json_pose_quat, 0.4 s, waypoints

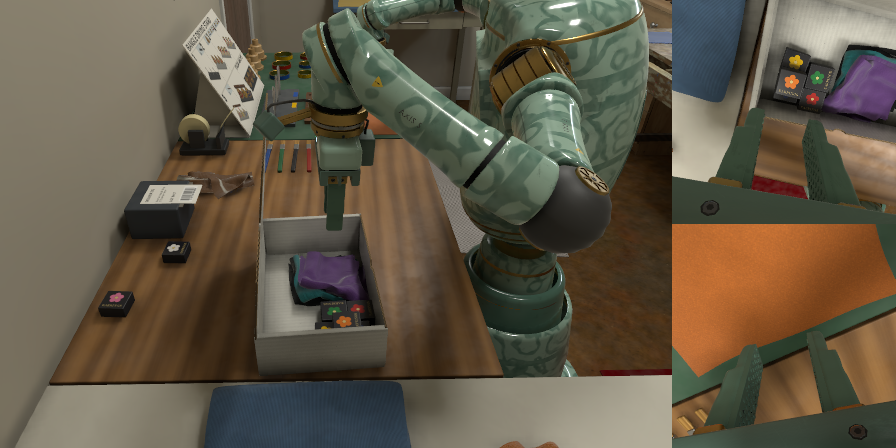R 418 -368 113, 0 -1 -100, -100 1 0, 35. L 345 492 271, 5 1 -100, 29 -96 1, 30. Base. Camera 224 1051 648, 17 -81 -57, -98 -20 0
{"right": {"position": [0.418, -0.368, 0.113], "rotation": [0.002, 0.702, -0.712, 0.004], "gripper": 0.035}, "left": {"position": [0.345, 0.492, 0.271], "rotation": [0.001, -0.989, -0.145, -0.024], "gripper": 0.030}, "base": [0.000, 0.000, 0.000]}

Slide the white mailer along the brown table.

{"left": {"position": [0.333, 0.520, 0.134], "rotation": [-0.001, -0.989, -0.145, 0.001], "gripper": 0.034}}
